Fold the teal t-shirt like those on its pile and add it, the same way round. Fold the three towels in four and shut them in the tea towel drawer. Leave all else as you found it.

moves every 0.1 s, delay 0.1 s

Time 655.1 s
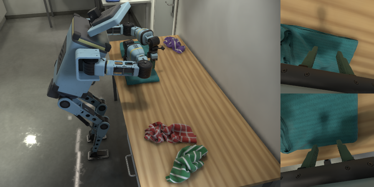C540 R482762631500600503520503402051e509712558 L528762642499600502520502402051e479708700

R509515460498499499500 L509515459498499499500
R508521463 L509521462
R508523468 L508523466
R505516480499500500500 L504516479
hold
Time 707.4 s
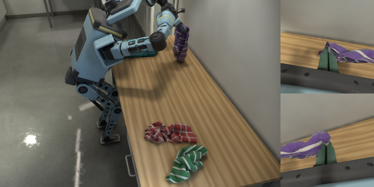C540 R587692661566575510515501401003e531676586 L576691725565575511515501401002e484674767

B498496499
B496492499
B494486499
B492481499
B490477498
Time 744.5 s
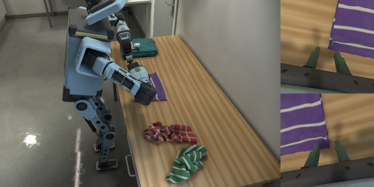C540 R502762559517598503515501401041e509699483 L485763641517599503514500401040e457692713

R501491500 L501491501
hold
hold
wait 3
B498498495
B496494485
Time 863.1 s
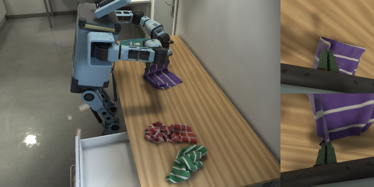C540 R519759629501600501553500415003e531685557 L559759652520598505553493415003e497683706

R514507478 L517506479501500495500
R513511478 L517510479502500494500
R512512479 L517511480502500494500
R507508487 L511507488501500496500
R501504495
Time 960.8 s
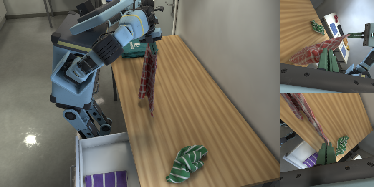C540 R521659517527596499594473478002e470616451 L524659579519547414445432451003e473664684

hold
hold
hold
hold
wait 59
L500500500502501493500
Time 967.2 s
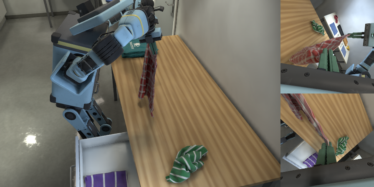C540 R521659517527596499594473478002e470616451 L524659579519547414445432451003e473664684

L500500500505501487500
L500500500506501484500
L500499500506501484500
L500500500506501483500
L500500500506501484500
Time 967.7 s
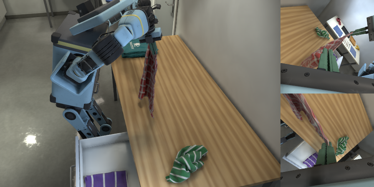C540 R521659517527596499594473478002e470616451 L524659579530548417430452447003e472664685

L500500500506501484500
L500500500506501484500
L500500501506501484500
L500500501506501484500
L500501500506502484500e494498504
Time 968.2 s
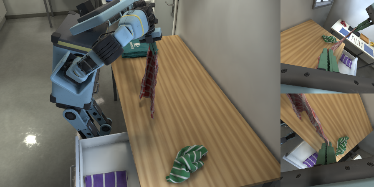C540 R521659517527596499594473478002e470616451 L524659579541545421419478445002e470664686

L500501500506502484500
L500500501506501484500
L500499501506501483500
L500500501506501484500
L500500501505501485500
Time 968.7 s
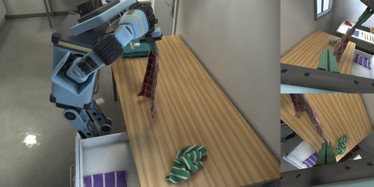C540 R521659517527596499594473478002e470616451 L524659579553537424416513448002e467664688

L500500501504500491500
L500501501502500497500
hold
hold
hold
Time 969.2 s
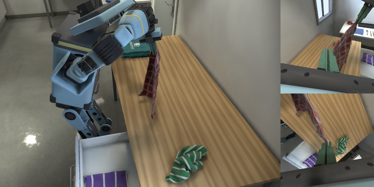C540 R521659517527596499594473478002e470616451 L524659579556534425417524449002e466665689

hold
hold
hold
hold
hold
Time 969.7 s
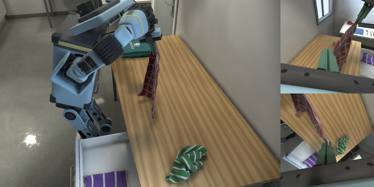C540 R521659517527596499594473478002e470616451 L524659579556534425417524449002e466665689

hold
hold
hold
hold
hold
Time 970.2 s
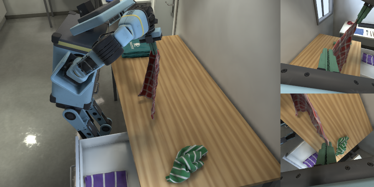C540 R521659517527596499594473478002e470616451 L524659579556534425417524449002e466665689

hold
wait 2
B500500502
B500500511
B500500527
B500500544
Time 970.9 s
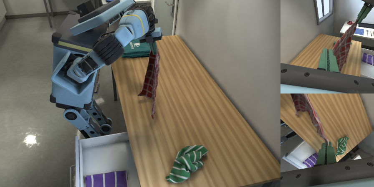C540 R522659518527596499594473479002e471616451 L524659580557534425418524448002e465665689

B500500557
B500500561
B500500557
B500500546
B500500530
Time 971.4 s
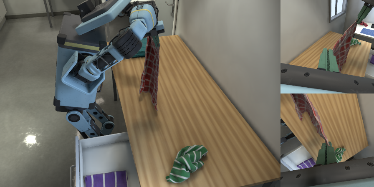C540 R526659540527596504596473498002e490616464 L516659601571534438430524433002e437665696

hold
hold
hold
hold
hold
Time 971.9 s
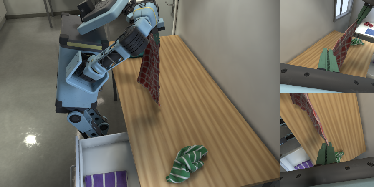C540 R527659546527596506596473503002e495616468 L514659606574534442433524429002e430665697

R500500500 L500500500
R500500500 L500500500
hold
hold
hold
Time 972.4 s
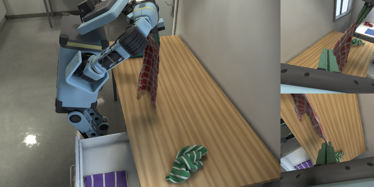C540 R527659546527596506596473503002e495616468 L514659606574534442433524429002e430665697

hold
hold
hold
R503500500500498500500 L499500499
R506501502500496500500 L497501498
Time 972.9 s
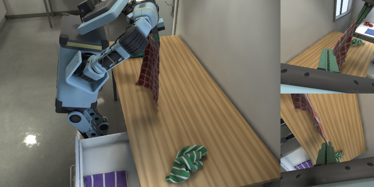C540 R527659546527596506596473503002e495616468 L514659606574534442433524429002e430665697

R510501503500495500500 L496501497
R513501504500493500500 L496502496
R516502505500491500500 L494502494
R518503506500489500500 L493503492
R520502506500488499500 L492503492
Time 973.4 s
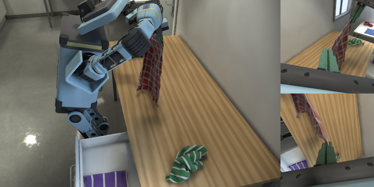C540 R533660547526596509595473514002e498619470 L512660604574534442433524429002e430665697

R520502506500488499500 L493503492
R517502505500490500500e505504506 L494502493
R514502504500492500500e503502505 L495502494
R510501503500494499500e504504503 L495501496
R507501502500496500500e504505502 L497501497
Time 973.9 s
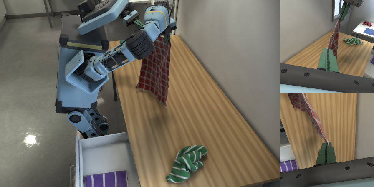C540 R542661550523596514591473532002e501623472 L508661600574534442433524429002e431664697

R504500501500498500500e502502502
Re501501501
L499499500
hold
hold
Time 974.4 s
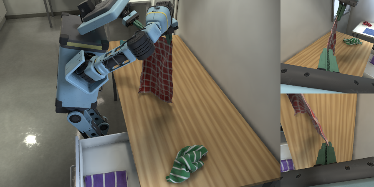C540 R544661551523596515589473536002e502624473 L507661599574534442433524429002e432664697

hold
hold
hold
hold
hold
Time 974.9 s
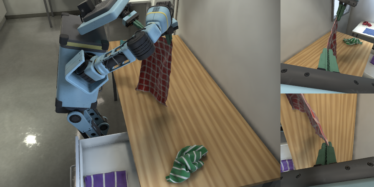C540 R544661551523596515590473535002e503624473 L507661599574534442433524429002e432664697

hold
hold
hold
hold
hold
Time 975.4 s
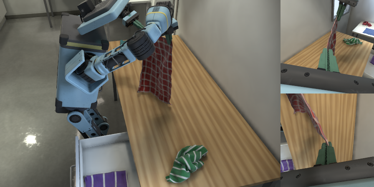C540 R544661551523596515590473535002e502624473 L507661599574534442433524429002e432664697

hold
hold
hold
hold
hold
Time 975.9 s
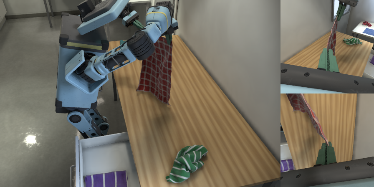C540 R544661551523596515590473535002e502624473 L507661599574534442433524429002e432664697

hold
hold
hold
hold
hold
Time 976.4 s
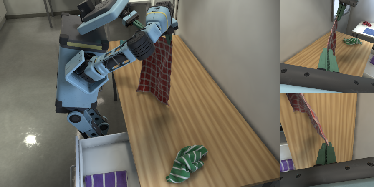C540 R544661551523596515590473535002e502624473 L507661599574534442433524429002e432664697

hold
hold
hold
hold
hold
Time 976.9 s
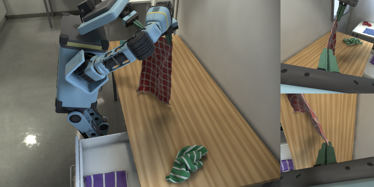C540 R544661551523596515590473535002e502624473 L507661599574534442433524429002e432664697

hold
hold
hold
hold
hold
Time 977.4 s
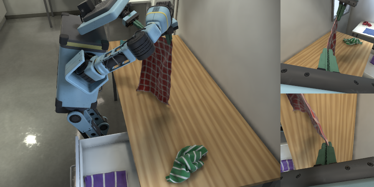C540 R544661551523596515590473535002e502624473 L507661599574534442433524429002e432664697

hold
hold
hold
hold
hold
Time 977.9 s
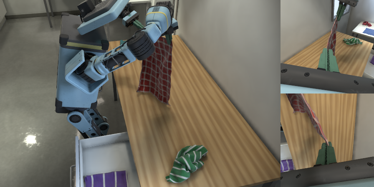C540 R544661551523596515590473535002e502624473 L507661599574534442433524429002e432664697

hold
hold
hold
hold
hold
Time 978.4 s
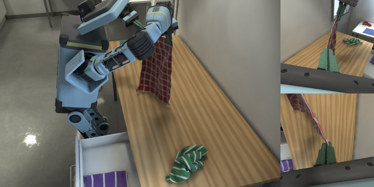C540 R544661551523596515590473535002e502624473 L507661599574534442433524429002e432664697

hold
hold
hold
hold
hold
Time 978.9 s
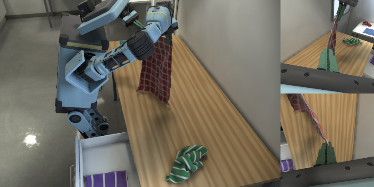C540 R544661551523596515590473535002e502624473 L507661599574534442433524429002e432664697

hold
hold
R505508499 L504509500
R509517498 L509517499
R513520498 L513520499
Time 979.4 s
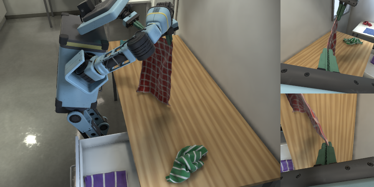C540 R545663550523596515590473535002e503624473 L508664599574534442433524429002e432665697

R515517498501499499500 L515517501
R515515499501499498500 L517514502
R516513500e503504502 L518513503
R517512501501500498500 L519513504
R517512502 L519513505
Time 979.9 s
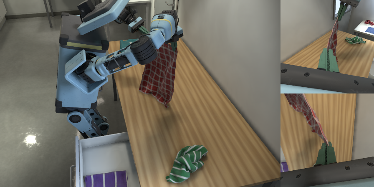C540 R553672550525596516589471536002e506629472 L517672599574534442433524430002e436670696

R516513502501500498500 L518513505
R515514503501500498500 L517514506
R514515504501500498500 L516515507e502503499
R513516505501500498500 L516515508
R513516505501500498500 L516515508
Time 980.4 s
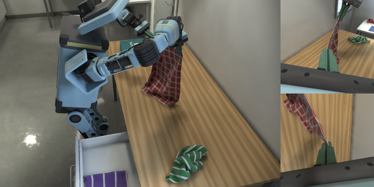C540 R562680551528594518588468535002e509634474 L527680602574534442433524430002e439673694

R513517505 L516516508
R513515505501500498500 L515515507
R513515505501500498500 L515515508
R513516504501500498500 L515516508
R513515504501500498500 L515515507
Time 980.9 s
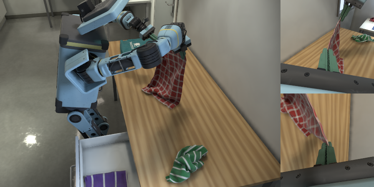C540 R569688554530593519587465534002e512638477 L535688606574534442433524430002e441676693

R508509503 L509509504
L503503502
hold
hold
hold
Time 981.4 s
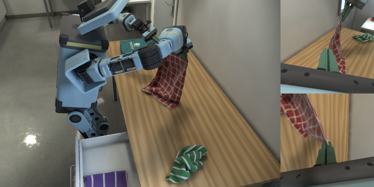C540 R571691555532593520587463534002e513641479 L539692607574534442433524430002e443678693

hold
hold
hold
hold
hold
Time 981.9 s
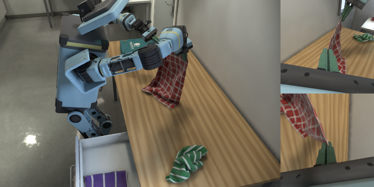C540 R571691555532593520587463534002e513641479 L539692607574534442433524430002e443678693

hold
B507502499
B521505499
B535508498
B543510498
B542510498
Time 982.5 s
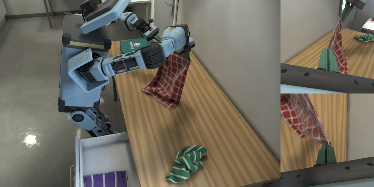C540 R577691557532592520586462534002e520641482 L545691609574534442433524430002e450678696

B532508499
B515503499
hold
hold
hold
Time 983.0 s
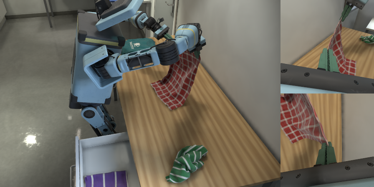C540 R592692563531593520587464533002e533641487 L560692616573534441433524430002e464678702

hold
hold
hold
hold
hold
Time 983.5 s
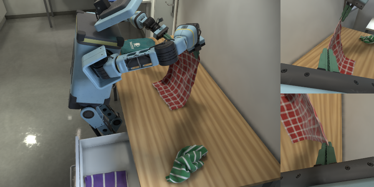C540 R591692563532593520587463533002e532641487 L559692615573534441433524430002e463678702

hold
hold
R500500500 L500500500
hold
hold
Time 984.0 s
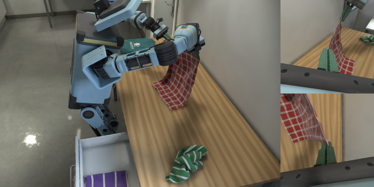C540 R591692563532593520587463533002e532641487 L559692615573534441433524430002e463678702

hold
hold
hold
hold
hold
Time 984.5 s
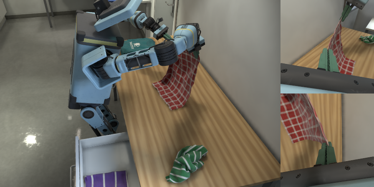C540 R591692563532593520587463533002e532641487 L559692615573534441433524430002e463678702

hold
hold
hold
R506509501500500499500 L508508503499498502500
R512517501500501498500 L516517505499496504500
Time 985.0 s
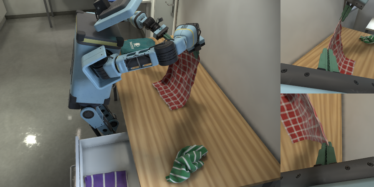C540 R591691563532593520587463533002e532641487 L559692615573534441433524430002e463678702

R515522502500501497500 L520522505499495506500
R515521502500500496500 L520521506499494506500
R514520502500500496500 L518520506498494505500
R514520501499501497500 L518520506498494505500
R514521502499501497500e503508508 L518521506499494505500
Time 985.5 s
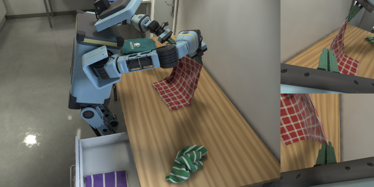C540 R598702564536591519585459533002e535647490 L568702617575540447437516424002e469682698

R513522502500501497500 L518522506499495505500
R512522501500501497500 L516522505499496504500
R511522501501501497500 L515522504500496503500
R511524501501501498500 L514524504501496503500
R510525501501501498500 L514524504501496502500
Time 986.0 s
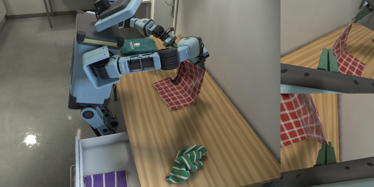C540 R605714565541589518584455531002e537653493 L578714619576545453443510418002e475687694

R510524501500501497500 L514524504500497502500
R510524501500501497500e502511508 L514524504500497502500
R510524501501501498500e501511508 L514524503500496503500e511503490
R509524501501501498500 L513524503501496503500e511499491
R507526499501502498500 L511524503501497503500e510502492
